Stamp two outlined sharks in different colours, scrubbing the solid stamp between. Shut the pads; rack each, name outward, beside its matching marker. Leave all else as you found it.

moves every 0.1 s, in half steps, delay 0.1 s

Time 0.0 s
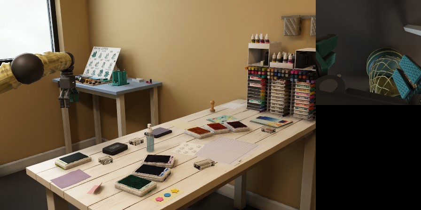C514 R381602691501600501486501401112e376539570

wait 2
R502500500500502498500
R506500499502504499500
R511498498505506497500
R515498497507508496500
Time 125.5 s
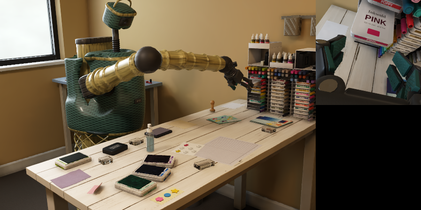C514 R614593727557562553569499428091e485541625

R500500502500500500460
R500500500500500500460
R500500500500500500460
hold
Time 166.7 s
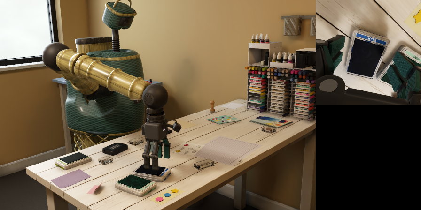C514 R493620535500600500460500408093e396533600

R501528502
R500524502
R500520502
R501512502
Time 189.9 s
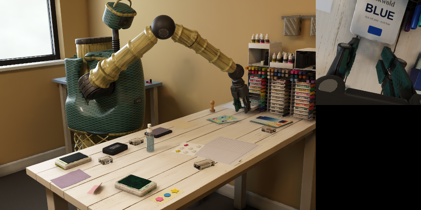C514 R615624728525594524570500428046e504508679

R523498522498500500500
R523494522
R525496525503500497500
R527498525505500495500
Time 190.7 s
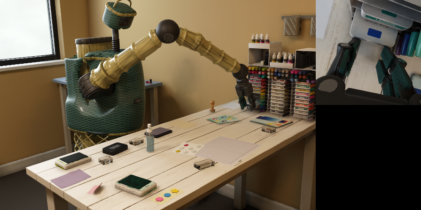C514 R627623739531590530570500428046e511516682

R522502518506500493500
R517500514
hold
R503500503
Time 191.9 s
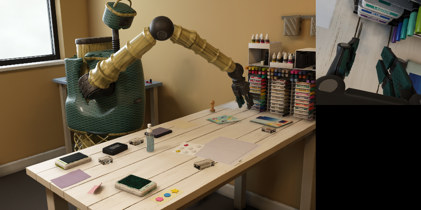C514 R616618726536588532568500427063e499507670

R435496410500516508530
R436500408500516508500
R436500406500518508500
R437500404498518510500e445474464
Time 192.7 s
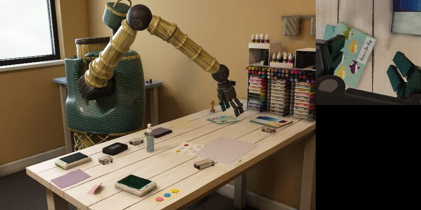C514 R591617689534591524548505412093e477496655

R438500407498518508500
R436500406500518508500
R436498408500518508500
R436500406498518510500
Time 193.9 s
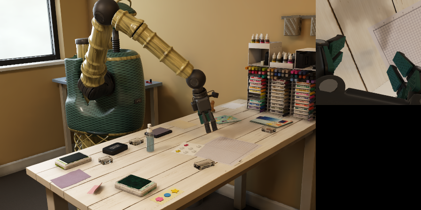C514 R549617626526596511508510401092e440489637

R438498409498518508500e461502482
R438500407498518508500e463504483
R436500406498518510500
R438500409498518510500
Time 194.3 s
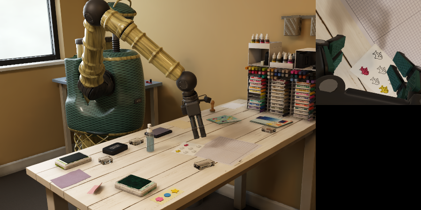C514 R537617608523597508496509401092e433490634

R438500409500516508500
R436500406500516508500
R436498406498518508500
R440498409498518508500
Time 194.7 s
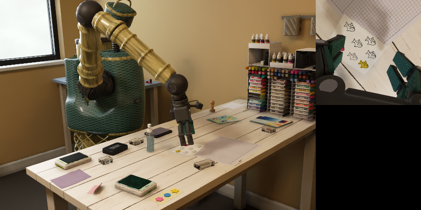C514 R522617585517598506481509402092e425492630

R440498409498518508500
R438500409498518508500e481516483
R436500406498518508500
R438498409498518508500
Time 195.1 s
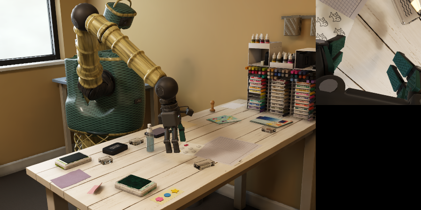C514 R508617565513599503468507406092e421495626

R438498409498518508500
R438500409498518508500
R438500409498516508500
R438500409498516508500
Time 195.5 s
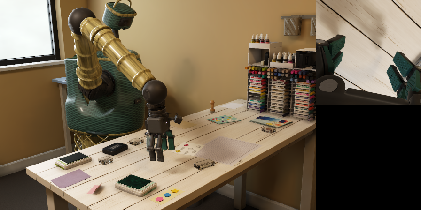C514 R496617548509600502457505410092e419499622

R438498409498518508500e496532472
R438500409498518508500
R439500411498516508500
R444500418498516508500
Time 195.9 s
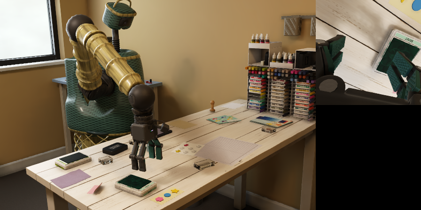C514 R483617528504600501446503416092e418506616

R456498436499512506500
R466498453499510504500
R481498475
R496498493498502501500
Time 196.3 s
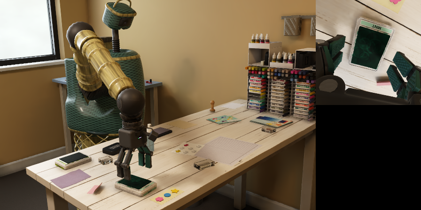C514 R474617515500600501438501421092e419513611

hold
hold
hold
hold
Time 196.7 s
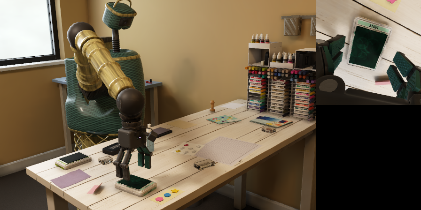C514 R474617515500600500438500421092e420513611

R503514503500498500500
R505528505500498502500
R503536503
R501532502
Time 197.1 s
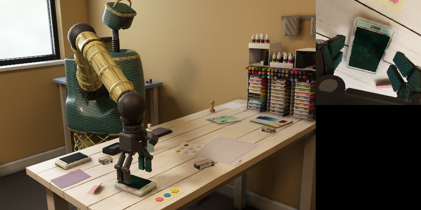C514 R474621515499600500439500421092e420514611

R500526502
R500522502
R501516502
R502508500
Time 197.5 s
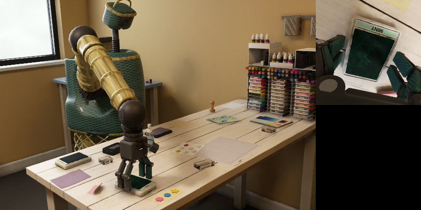C514 R474627515499600500439500421092e422517609

hold
hold
R500498502500500500485
hold
hold
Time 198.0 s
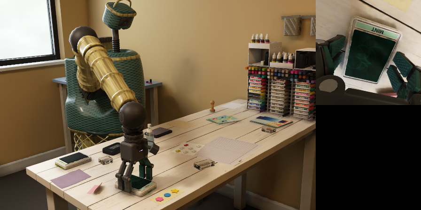C514 R475628515499600500439500421092e422517609

hold
R501494502
R502472507
R504450515500502500490
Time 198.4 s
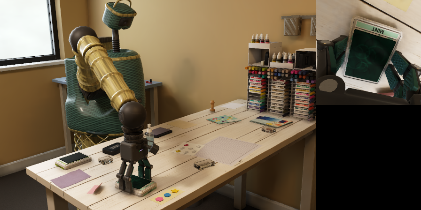C514 R475627515499600500439500421084e422517609

R515456549500510500500e491454529
R525478584500520500500
R529494600500522500500
R529494602502522500500
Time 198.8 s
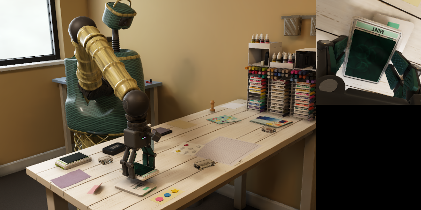C514 R478621528500600499431499427083e421507615

R528496604502524500500
R526502597502524500500
R521516575502518500500
R515530549502510500500
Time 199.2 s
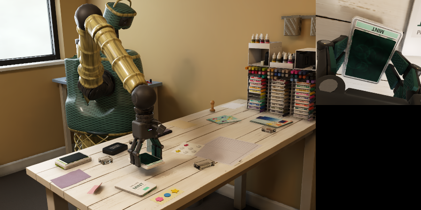C514 R484622550499600500420499441083e427494628

R507542522
R502540507
R500526500
R500514500
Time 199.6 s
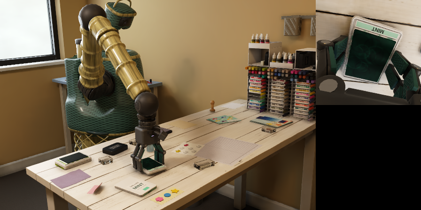C514 R485629553499600501419500442083e429495627

hold
hold
hold
R500500500500500500510
hold
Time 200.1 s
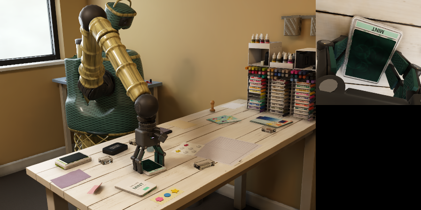C514 R485630553500600501419500442083e430496627

hold
hold
R501482502
R501452502
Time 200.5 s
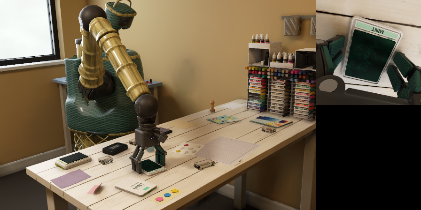C514 R485630553500600501419500442093e430496627

R495440480498496500500
R485452445500488500500
R476476414500480500500
R469496398500476500500e468554445
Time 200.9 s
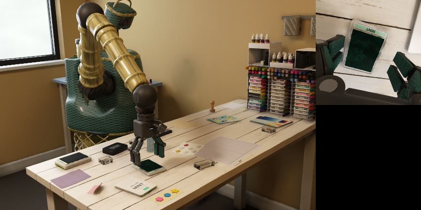C514 R484620548500600500421500439093e426494627

R470498396500476500500e473564442
R470498396500476500500e481566444
R475500409498480500500e489558454
R481500434498484500500e494544468
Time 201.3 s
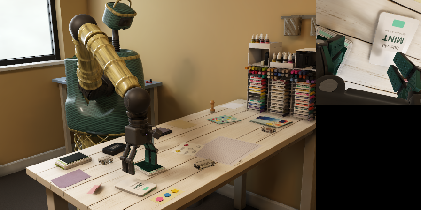C514 R477619522500600501435500424093e420510613

R489498462498490501500e498528481
R496496485e499510494
hold
hold
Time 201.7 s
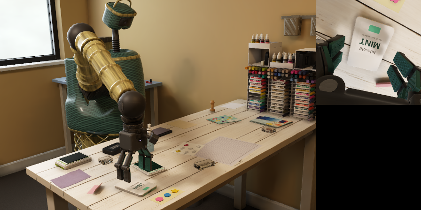C514 R474619515499600500439500421093e420514611

hold
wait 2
R501498502
hold
hold
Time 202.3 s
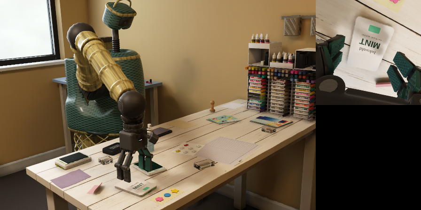C514 R475619515499600500439499421093e420514611

hold
R500512500500500498500
R500528502
R500536502
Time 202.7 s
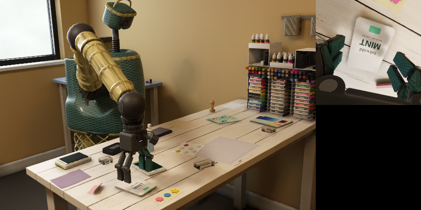C514 R474622515500600500439500421093e420515610

R502532500
R501524502
R500522502
R500516502
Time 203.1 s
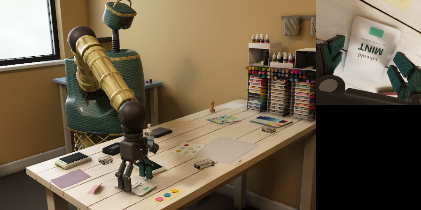C514 R475628515500600500439500421093e421517609

R500508500
hold
R500498502
R501500502500500500479
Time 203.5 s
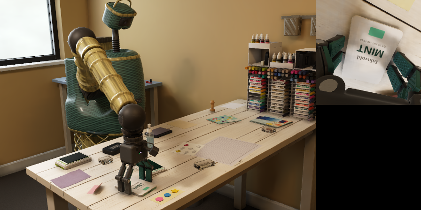C514 R474630515500600500439500421093e421518608

hold
hold
hold
R500492502
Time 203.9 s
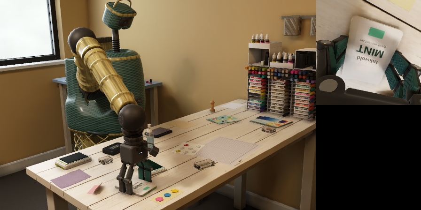C514 R475630515500600500439500421083e421518608

R501468506
R506444518500502500500
R516454553500512500500
R526478589500522502500
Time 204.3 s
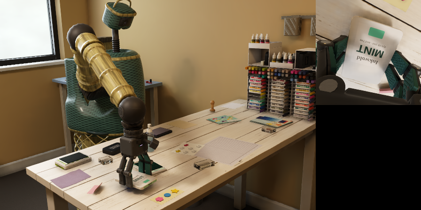C514 R475623518500600500438500422083e420514610

R532496607500526502500
R533496611500524500500
R531498608500524500500
R526500597500524500500
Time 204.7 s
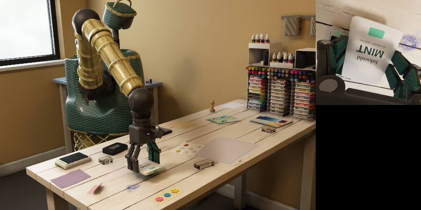C514 R482622543500600499423499436083e425497625

R521512567500516500500e522474530
R510522533e511496507
R502522511502502500500e505506495
hold
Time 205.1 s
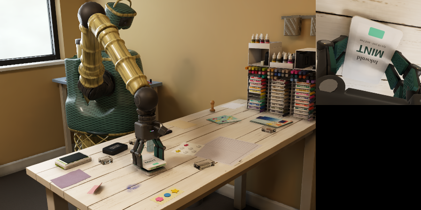C514 R485626553500600499418499442083e429493629

hold
R501496502
hold
R502504500
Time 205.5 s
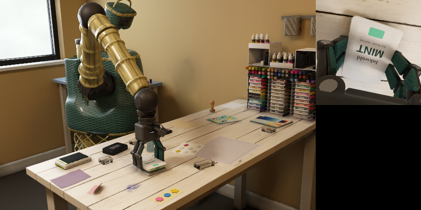C514 R485625553500600499418499442083e429493629

R502508500500498502500
R500510500
R500510500
R500508502
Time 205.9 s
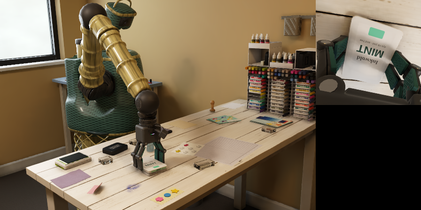C514 R485627553499600499419498442083e430494628

R500508502
R500512502
R500516502
R500516500
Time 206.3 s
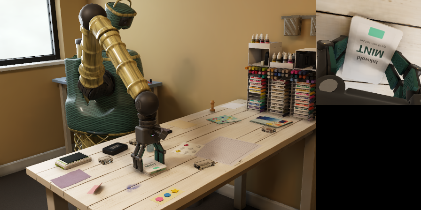C514 R485628553499600499419499442083e430495628

hold
hold
R500506500498502501511
R500496500
R500476500
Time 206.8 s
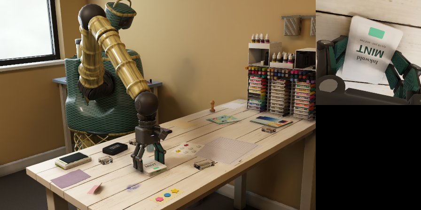C514 R485629553500600500419500442089e429495628

R500454502
R501452502
R502464500500492502500
R500482500500454502500
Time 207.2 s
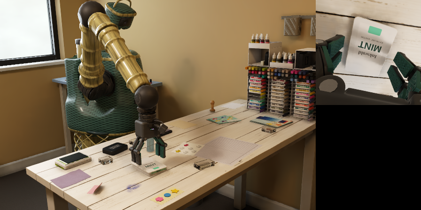C514 R485621553499600498418499442095e428492631

R500494500500412500500
R500500502502394500500e419528460
R500502500502390500500
R502500500502390500500
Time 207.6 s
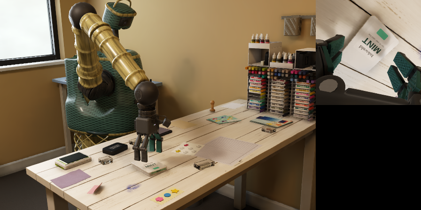C514 R485619553499600498460498408095e417494626

R501498502502388500500
R501498502502388500500
R500500500502390500500
R500500500502390500500
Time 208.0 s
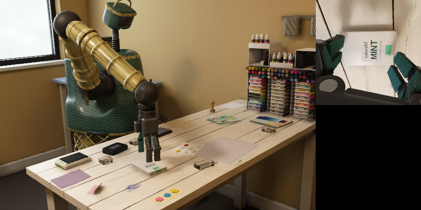C514 R485619553499600499541499409095e403503618

R501500502500390500500e450548469
R501500502500390500500
R501500502502390500500
R502500500502390500500
